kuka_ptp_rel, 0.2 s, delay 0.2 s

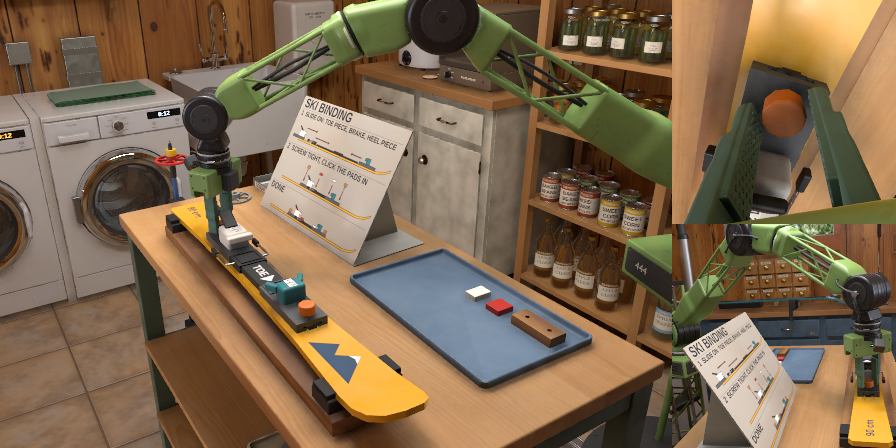R joints 15 53 64 0 62 -156, 1035 -269 945, 0 -1 -100, -64 -77 0, 34. Torso joints 605. Base. Camera 1059 976 1487, -19 -89 -40, -98 22 -2

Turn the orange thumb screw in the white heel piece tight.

GRIP(18.3)
